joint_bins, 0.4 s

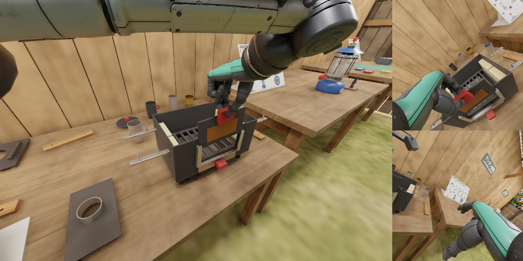R joints 89 133 -43 126 117 -36 4, 479 -442 314, 46 1 -89, 89 0 46, 96, tips 16 -13 123, 24 106 124, 6 106 126, -10 40 66, -21 39 59. L joints 145 -3 -95 76 73 -99 96, 609 -96 256, 16 9 -98, -91 -38 -19, 10, tips 15 -30 125, 22 -55 125, 6 -54 125, -10 -43 56, -20 -38 54. Torso joints 48. Base. Head -3 9. Camera 289 -5 407, 83 -5 -56, -5 -100 2

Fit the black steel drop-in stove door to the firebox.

128 128 128 128 128 128 128 255 128 128 128 128 128 128 128 128 128 128 128 128 128 128 128 125 120 125 116 128 126 119 0 128 128 128 128 128 128 128 128 128 128 128 128 128 128 128 128 128 128 128 128 128
